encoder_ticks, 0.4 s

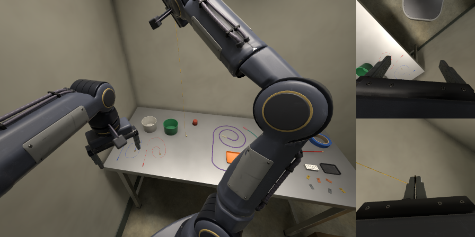R joints -18 5 -12 62 -50 39 82, 578 -400 702, 92 -35 -19, 35 48 80, 3. L joints -52 31 -7 81 -10 83 48, 373 -59 361, 0 0 -100, 0 100 0, 110. Torso joints 529. Camera 40 -50 769, 60 -43 -67, -58 -81 0
1841,2102,1908,2756,1478,2496,2981,3,1453,2397,1969,2967,1930,2998,2599,110,529

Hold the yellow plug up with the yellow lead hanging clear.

1877,2177,1908,2655,1544,2485,2932,0,1453,2396,1969,2967,1930,2998,2599,110,529
